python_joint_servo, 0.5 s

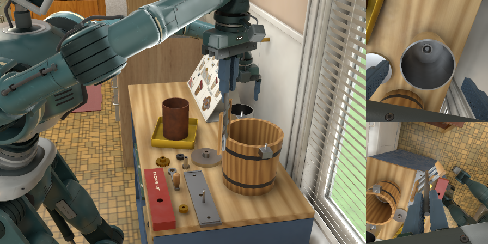R joints 121 22 -99 65 -65 106 -91, 523 -144 457, 0 0 -100, -71 -71 0, 9. L joints 96 43 -113 52 -75 78 -68, 585 416 181, 1 0 -100, 96 27 1, 110. Torso joints 411. Base. Camera 501 -949 786, -8 88 -46, 100 9 1
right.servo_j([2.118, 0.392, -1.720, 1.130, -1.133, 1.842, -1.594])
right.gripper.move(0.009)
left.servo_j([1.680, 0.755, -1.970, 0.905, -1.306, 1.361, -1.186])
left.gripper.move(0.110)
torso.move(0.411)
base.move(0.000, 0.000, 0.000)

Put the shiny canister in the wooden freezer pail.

right.servo_j([2.119, 0.393, -1.720, 1.131, -1.133, 1.843, -1.594])
right.gripper.move(0.000)
left.servo_j([1.578, 0.718, -1.961, 0.840, -1.305, 1.283, -1.209])
